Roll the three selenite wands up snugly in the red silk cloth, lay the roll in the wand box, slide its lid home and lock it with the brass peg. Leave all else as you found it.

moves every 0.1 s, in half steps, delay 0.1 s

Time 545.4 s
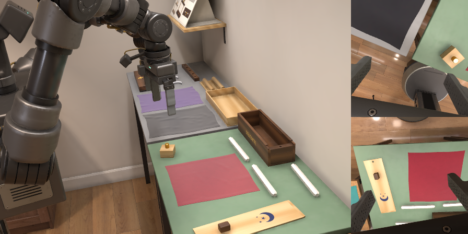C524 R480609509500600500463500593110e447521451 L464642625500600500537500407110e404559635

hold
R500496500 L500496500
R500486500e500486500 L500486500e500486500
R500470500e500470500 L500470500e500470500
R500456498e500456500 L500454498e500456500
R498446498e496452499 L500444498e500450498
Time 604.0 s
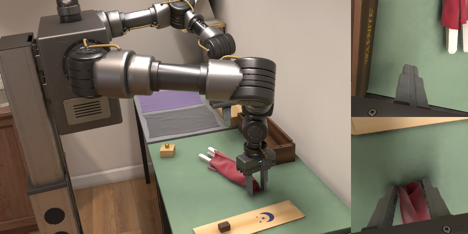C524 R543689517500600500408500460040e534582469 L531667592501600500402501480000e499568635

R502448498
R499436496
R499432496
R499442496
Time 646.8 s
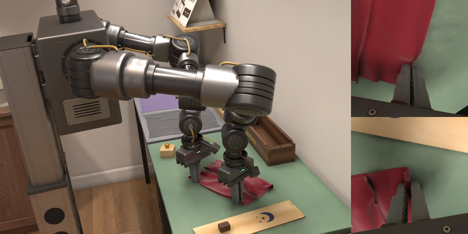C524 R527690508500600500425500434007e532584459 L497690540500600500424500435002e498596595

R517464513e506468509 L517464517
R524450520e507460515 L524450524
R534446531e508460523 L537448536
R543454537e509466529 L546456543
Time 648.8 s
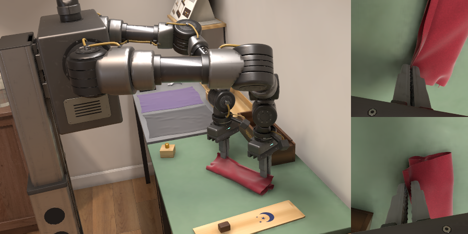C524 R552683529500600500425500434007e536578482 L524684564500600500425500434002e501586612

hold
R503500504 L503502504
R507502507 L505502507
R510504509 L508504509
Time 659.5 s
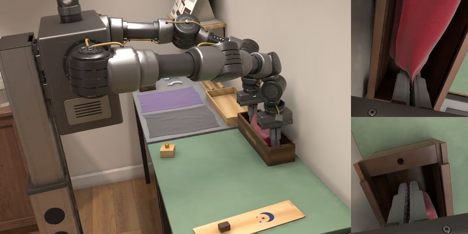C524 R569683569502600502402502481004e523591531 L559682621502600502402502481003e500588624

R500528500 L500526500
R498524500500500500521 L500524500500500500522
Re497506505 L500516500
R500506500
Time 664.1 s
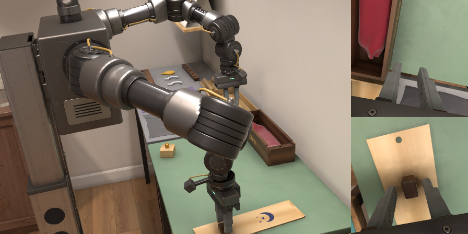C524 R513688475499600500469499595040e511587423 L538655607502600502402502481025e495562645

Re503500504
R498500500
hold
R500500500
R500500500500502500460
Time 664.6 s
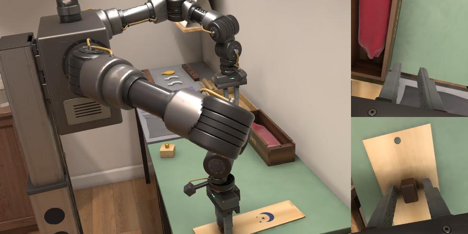C524 R513689475500600500469500595040e511587423 L538655608502600502402503481025e495562645

hold
R500500500500500500500
hold
hold
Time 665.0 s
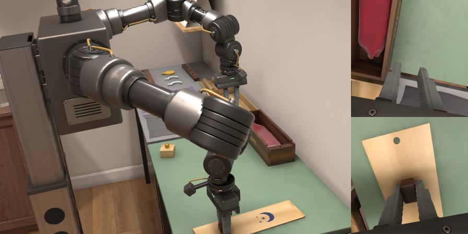C524 R513689475500600500469500595019e511587423 L538655608502600502402503481025e495562645

hold
R500488500
R500472500
R502448502
R507432505500494500500
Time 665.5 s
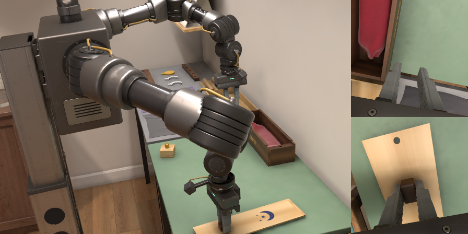C524 R514685475500600500469500595019e511584422 L538655608502600502402502481025e495562645

R532432511500480500500
R560446518500464500500
R583468524500450500500
R596486530500444500500
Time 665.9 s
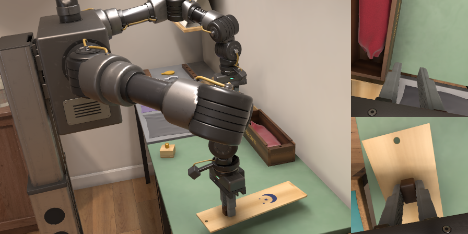C524 R521674477500600501454499589019e514578424 L537654608502600502402503481025e495562645

R605494531500440500500e542488554
R605496531500438498500e542484558
R604496529500438498500
R602496529500438498500
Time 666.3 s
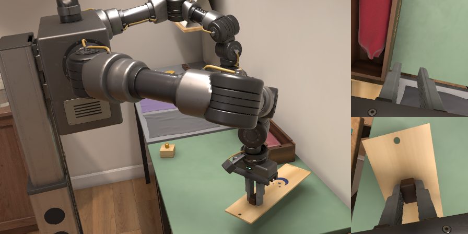C524 R541673483499600500423499564019e522575435 L538655608502600502402503481025e495562645

R602496529500440498500
R602496529500438498500
R602496529500438498500e538488579
R600496529502438498500
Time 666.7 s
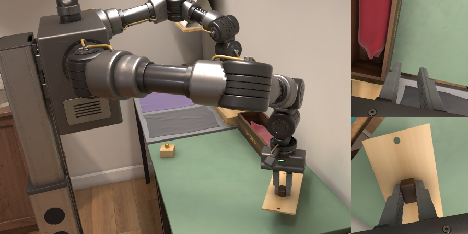C524 R560672489499600500404499527019e529574449 L538655608502600502402503481025e495562645

R598494530502442498500
R590496525500446498500
R568498519500460498500
R545498513500472498500
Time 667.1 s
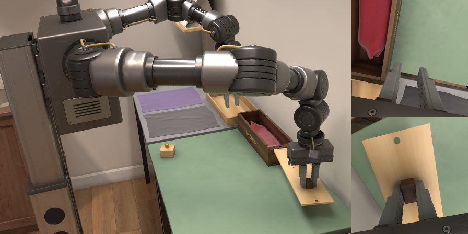C524 R579671494499600500401499490019e534574465 L538655608502600502402503481025e495562645

R521498506
hold
hold
hold
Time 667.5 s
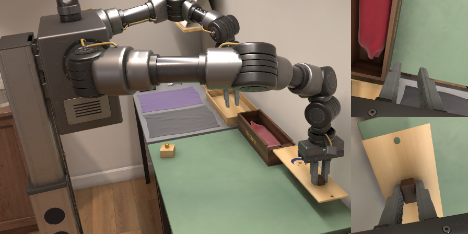C524 R583671495500600500402500481019e535574468 L538655608502600502402503481025e495562645

hold
R497500509
R495502519
R493502528500498500500
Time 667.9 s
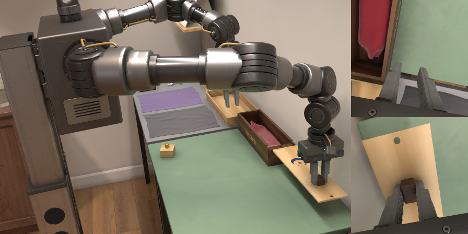C524 R583672497500600500402500482019e535574469 L538655608502600502402502481025e495562645

R493502530
R494502525
R496504521
R495504519
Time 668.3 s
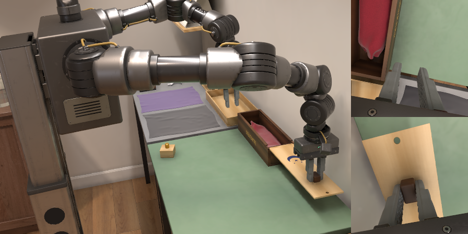C524 R581672502500600500402500481019e535575472 L538655608502600502402502481025e495562645

R496502521
R494500525
R495500527
R494500525
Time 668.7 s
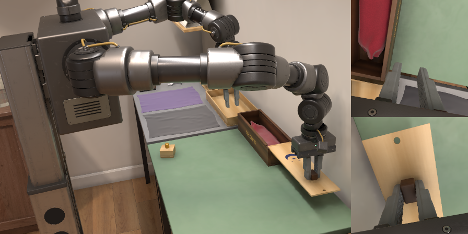C524 R581673506500600500402500481019e536575474 L538655608502600502402503481025e495562645

R496500521
hold
hold
hold
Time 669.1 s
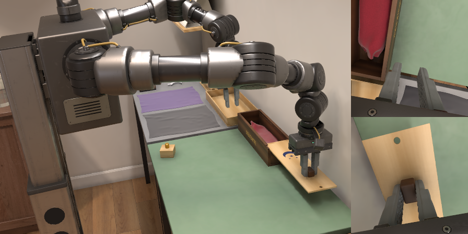C524 R580673509500600500402500481019e536576476 L538655608502600502402502481025e495562645

R496500513
R495500529
R489500557
R485500576e506500556
R481500592e502500569
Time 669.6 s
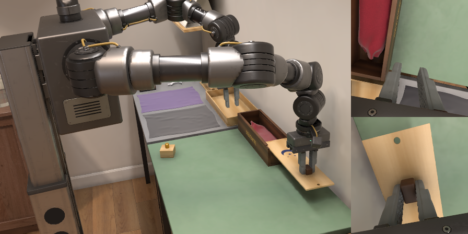C524 R579673516500600500402500481019e536576482 L538655607502600502402503481025e495562645

R482500594e498504573
R482502594e495508576
R482502594
R482500594
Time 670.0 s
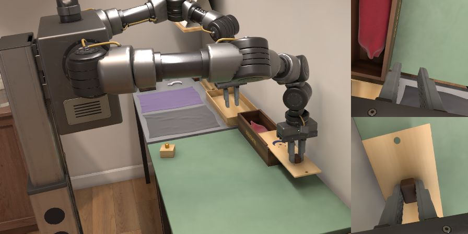C524 R575673534500600500402500481019e535577497 L538655608502600502402503481025e495562645

R482500594
R482500596
R482500596
R482500594
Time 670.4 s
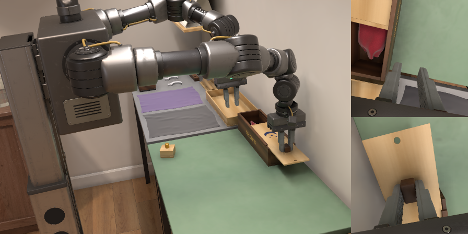C524 R572673552500600500402500481019e531580514 L538655608502600502402502481025e495562645

R483502588
R487502575
R489502557
R492502538
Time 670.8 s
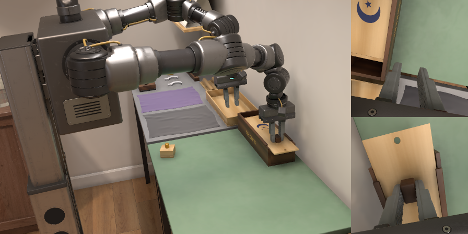C524 R569673568500600500402500481019e523583532 L537655608502600502402503481025e495562645

R495502527
R497502521
R497500519
hold
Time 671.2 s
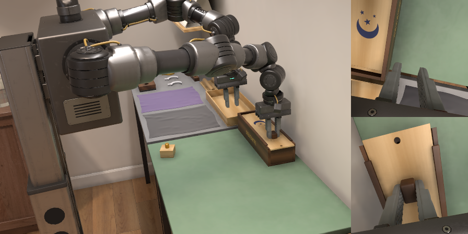C524 R568673574500600500402500481019e519586539 L538655608502600502402503481025e495562645

R501500504500500500517
hold
hold
hold
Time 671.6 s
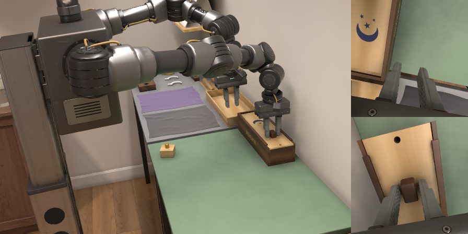C524 R568673575500600500402500481036e518586540 L538655608502600502402502481025e495562645

hold
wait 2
R502494487e518484477
R504488475
R508474452
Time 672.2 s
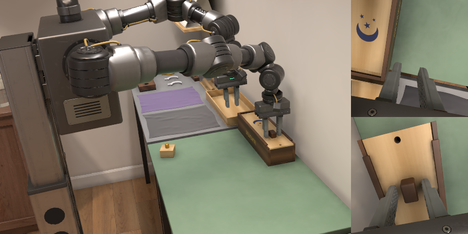C524 R568672573500600499402500481036e521584536 L538655608502600502402503481025e495562645

R502466439
R464470457
R420482494e533468421
R386494524e517476457
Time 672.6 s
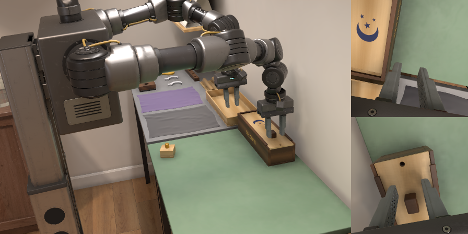C524 R564667565500600500402500481036e530576518 L538655607502600502402502481025e495563645

R376500534e505488481
R371504538500500502500e500494502
R370506536e495492517
R374506534e491494530
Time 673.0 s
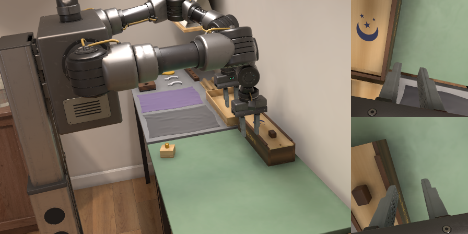C524 R541667571501600500402501481036e531574517 L537655608502600502402503481025e495563645

R374504534e486500539
R373502538e481494552
R372504536e474492559
R376504534e470496564
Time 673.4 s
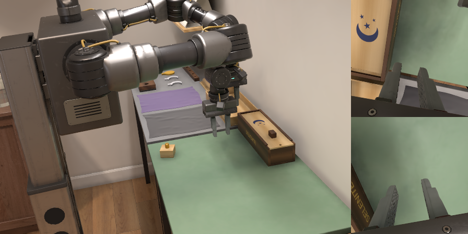C524 R517668578500600500402500481036e527573526 L538655608502600502402502481025e495563645

R374504534
R374504536
R378504535
R386504532
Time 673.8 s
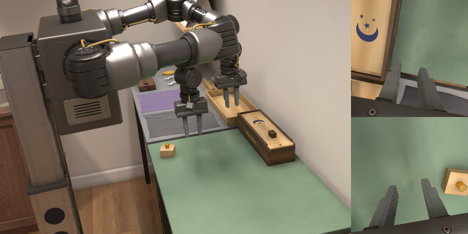C524 R493669585500600500402500481036e520575539 L538655608502600502402502481025e495563645

R399502527
R426502521
R452502514
R479500506
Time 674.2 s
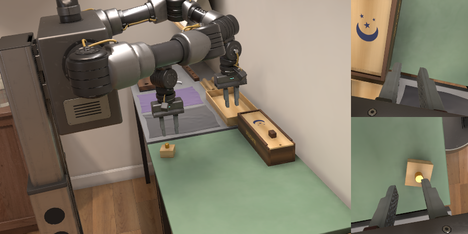C524 R475669590500600500402500481036e512578548 L537655608502600502402503481025e495563645

R492500501
hold
R500500500
hold
R500506500500500500497
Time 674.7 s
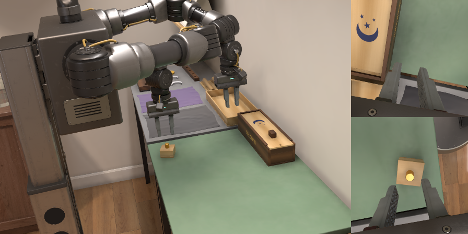C524 R473669590500600500402500481036e511578549 L538655608502600502402502481025e495563645

R500518500
R500538500e494522503
R500556498e492534503
R498560498e490540504
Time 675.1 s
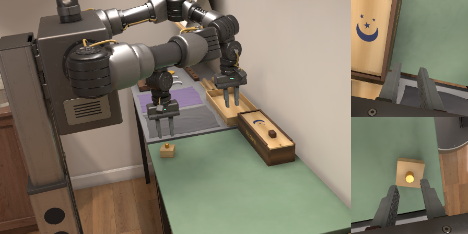C524 R473674590500600500402500481033e511582550 L538655608502600502402502481025e495562645

R498548498e494534501
R500528500
R500512500
hold
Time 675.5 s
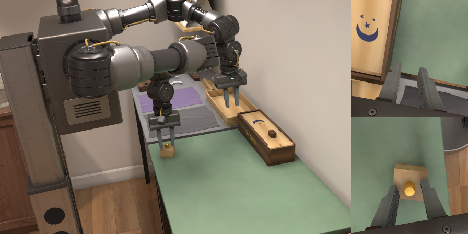C524 R473682590500600500402500481033e510587550 L538655608502600502402502481025e495563645

hold
R500500500500500500467
hold
hold
hold
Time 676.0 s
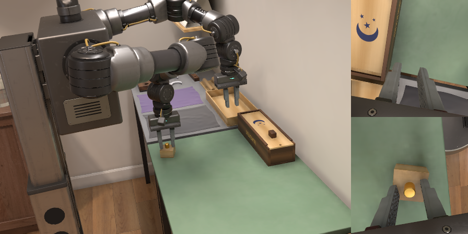C524 R473682590500600500402500481019e510587550 L538655608502600502402503481025e495563645

hold
hold
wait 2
R500486500
R500472500
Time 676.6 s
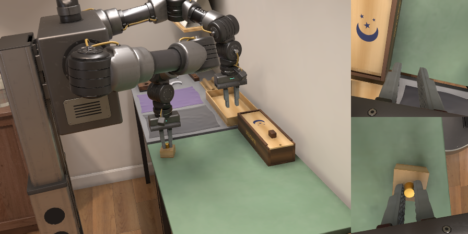C524 R473682590500600500402500481015e510586550 L538655608502600502402502481025e495563645

R500452500
R502438498
R513426494
R532426488
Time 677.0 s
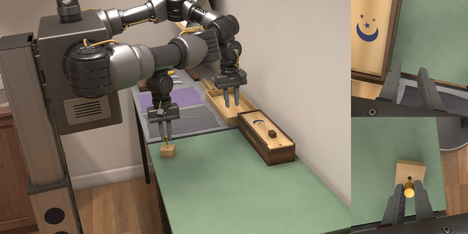C524 R474671590500600500402500481015e512579549 L538655608502600502402503481025e495563645

R559448480
R581478474
R592498470e547484441
R596500469e540482440
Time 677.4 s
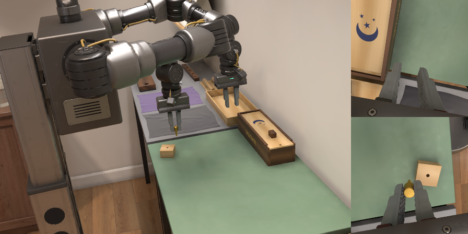C524 R488664585499600500402499481015e519573539 L538655608502600502402503481025e495563645

R594500468
R594500468
R594502468
R596500467
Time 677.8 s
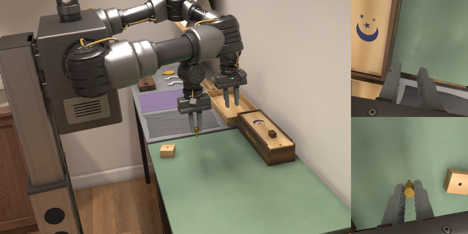C524 R506664579499600500402499481015e526571528 L537655608502600502402503481025e495562645

R594500470
R594500470
R594500468
R596500467
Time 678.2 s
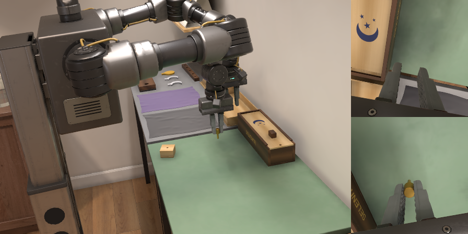C524 R524665573499600500402499481015e530570518 L538655608502600502402503481025e495562645

R594500468e511492468
R594502470e508490476
R594500470
R594498470
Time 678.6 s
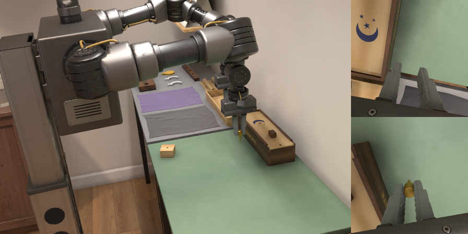C524 R543665567499600500402499481015e532568513 L538654608502600502402503481025e495562645

R594502468
R594500468
R592500470
R585500473
